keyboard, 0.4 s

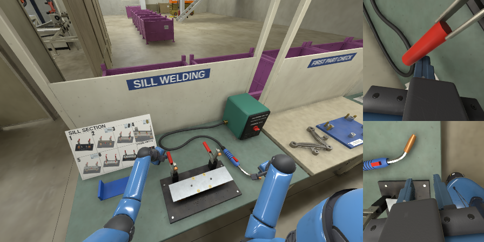R 415 689 348, 15 96 23, 42 15 -90, 38. L -105 778 539, 36 79 49, -44 61 -66, 0. Base. Camera 887, 0 66 75, 100 0 0

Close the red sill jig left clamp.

L> d10 r55 s7 k4 e15 l3 B 0 0 0.1
